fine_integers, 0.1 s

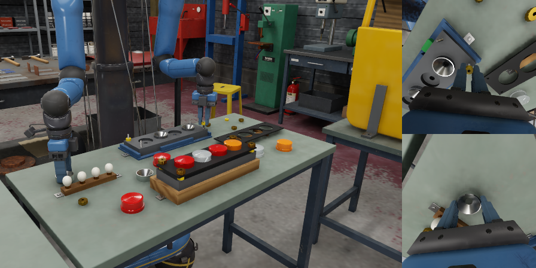R 396 -342 23, 0 0 -100, -91 41 0, 52. L 284 233 70, 0 0 -100, 69 72 0, 17. Base. Camera 1415 -510 525, -79 51 -35, 53 85 3
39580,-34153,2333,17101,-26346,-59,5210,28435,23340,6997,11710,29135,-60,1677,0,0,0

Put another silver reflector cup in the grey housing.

39586,-34154,2307,17109,-26355,-26,4622,28445,23338,6173,11711,29137,-66,1084,-1,0,0
